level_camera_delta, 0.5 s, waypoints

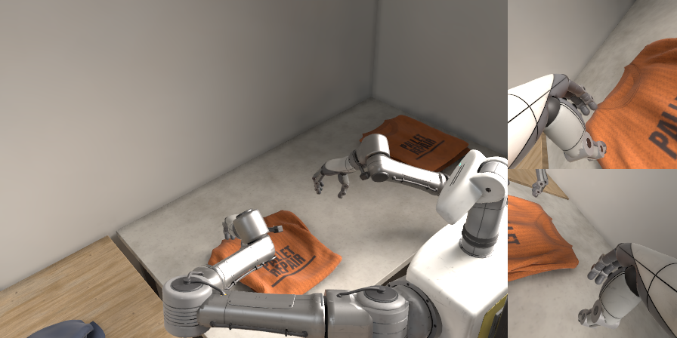R 162 1084 1298, -13 99 5, -92 -14 38, 53, tips 13 16 134, 25 86 135, 6 86 135, -11 86 131. L -137 1101 1101, -17 98 8, 30 13 -94, 54, tips 13 -15 134, 25 -86 135, 6 -86 135, -11 -86 131. Base. Camera 1195, -5 60 80, 100 8 0

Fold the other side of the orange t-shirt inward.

R500501500500500500500t500500500i500501500m500501500r500500500 L455526542466528506499t500500500i500500500m500499500r500501500 B500500500
